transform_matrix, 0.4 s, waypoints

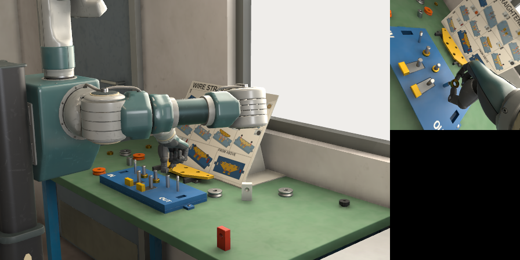R 455 89 76, 0 0 -100, 90 43 0, 10, tips 17 29 107, 18 63 108, 6 45 62, -10 43 55, -22 42 51. Base. Camera -621 -1182 602, 66 71 -23, 73 -68 -2
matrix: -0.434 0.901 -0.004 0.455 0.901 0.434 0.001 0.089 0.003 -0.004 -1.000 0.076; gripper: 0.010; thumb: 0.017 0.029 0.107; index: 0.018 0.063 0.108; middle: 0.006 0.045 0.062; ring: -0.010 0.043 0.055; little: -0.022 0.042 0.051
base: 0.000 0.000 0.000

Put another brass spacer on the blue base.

matrix: -0.434 0.901 -0.003 0.455 0.901 0.434 0.005 0.094 0.005 0.000 -1.000 0.068; gripper: 0.000; thumb: 0.017 0.035 0.104; index: 0.019 0.055 0.105; ring: -0.010 0.044 0.055; little: -0.021 0.042 0.051
